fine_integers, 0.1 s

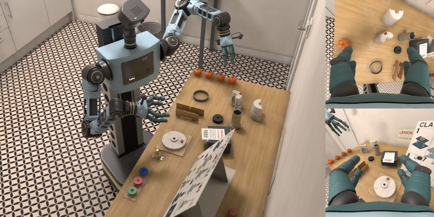R 441 -69 243, 37 90 -25, 90 -41 -13, 85, tips 19 -50 131, 19 51 131, -19 51 131, -19 -51 131. L 333 454 254, 43 -1 -90, 62 -73 30, 112, tips 19 66 131, 19 -66 131, -19 -66 131, -19 66 131. Base. Camera 1392 -738 1291, -61 43 -67, 58 81 -1
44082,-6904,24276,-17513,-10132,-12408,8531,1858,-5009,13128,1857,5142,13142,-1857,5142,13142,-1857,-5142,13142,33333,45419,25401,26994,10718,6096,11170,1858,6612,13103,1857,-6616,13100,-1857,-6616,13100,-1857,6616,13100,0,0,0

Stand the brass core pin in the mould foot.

45399,-8437,22254,-19842,-9586,-11083,6540,1858,-3909,13128,1857,4042,13142,-1857,4042,13142,-1857,-4042,13142,33328,45448,25393,26996,10717,6114,11170,1858,6612,13103,1857,-6616,13100,-1857,-6616,13100,-1857,6616,13100,3,2,1
